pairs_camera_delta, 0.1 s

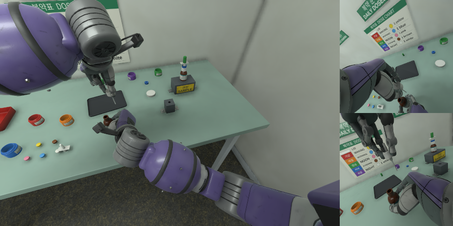R -217 37 514, -78 19 60, 32 -70 64, 16, tips 15 25 124, 15 68 125, 7 45 63, -11 43 56. L -190 -72 443, 0 67 74, 70 53 -48, 17, tips 15 -29 124, 23 -62 125, 6 -61 125, -11 -43 56. Base. Head -16 47. Camera 1321, 0 -68 -73

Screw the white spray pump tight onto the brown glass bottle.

R: position x=-27 y=+13 z=+7 rotation rx=+0.0 ry=-2.4 rz=-1.9 grip=-15 thumb thumb_x=+2 thumb_y=+16 thumb_z=-4 index index_x=+2 index_y=-17 index_z=-5 middle middle_x=+0 middle_y=+0 middle_z=+0 ring ring_x=+0 ring_y=+0 ring_z=+0 | L: position x=-28 y=+16 z=-6 rotation rx=+0.0 ry=-2.7 rz=-2.9 grip=-15 thumb thumb_x=+1 thumb_y=-11 thumb_z=-3 index index_x=-1 index_y=+6 index_z=-2 middle middle_x=+0 middle_y=+5 middle_z=-2 ring ring_x=+0 ring_y=+0 ring_z=+0 | base forward=+0 left=+0 turn_left=+0.0 | head pan=+0.1 tilt=+0.0
